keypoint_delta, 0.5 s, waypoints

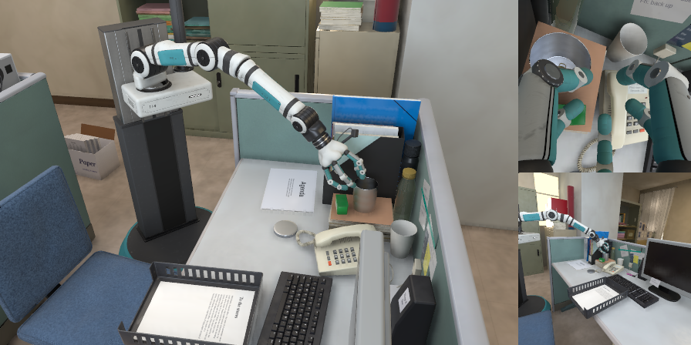R 280 789 1183, 61 73 -31, -65 24 -72, 52, tips 0 -34 147, 33 -10 146, 20 28 147, -20 28 147, -33 -10 146. Camera 999, -2 54 84, 100 3 0

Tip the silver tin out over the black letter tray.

R508568501500502503502501501t500500500i500500500m500500500r500500500l500500500
